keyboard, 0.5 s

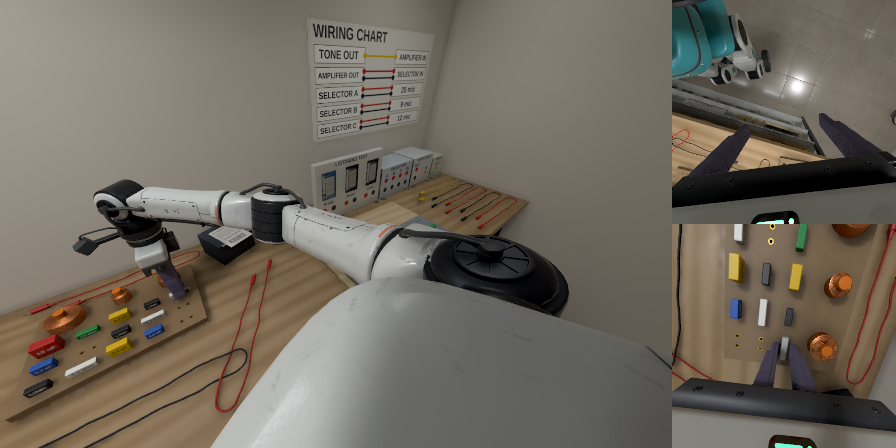R -400 461 373, 0 100 0, -60 0 80, 21. L -324 214 -298, 0 100 0, -44 0 -90, 128. Base. Head -64 35. Camera 1357, 0 57 82, 100 0 0

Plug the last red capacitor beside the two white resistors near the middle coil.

R> d9 r27 w1
